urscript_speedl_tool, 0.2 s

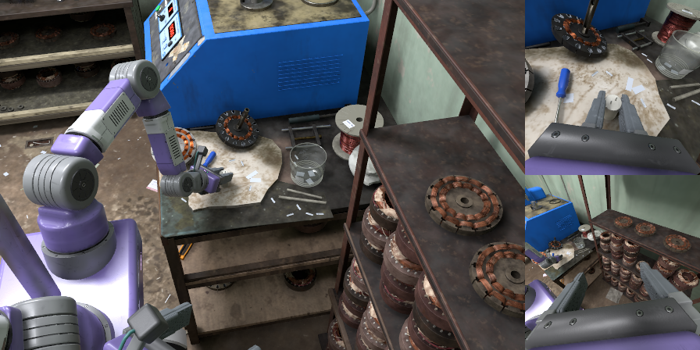R -64 543 252, 56 52 65, 80 -13 -58, 94. L -136 1123 1052, 50 55 67, 80 0 -60, 27. Camera 1182, -1 73 68, 100 2 0

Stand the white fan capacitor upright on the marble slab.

speedl(in_tool([0.000, 0.000, 0.000, 0.00, 0.00, 0.00]), a=5) # right
rq_move(0) # right
speedl(in_tool([0.000, 0.000, 0.000, 0.00, 0.00, 0.00]), a=5) # left
rq_move(109) # left
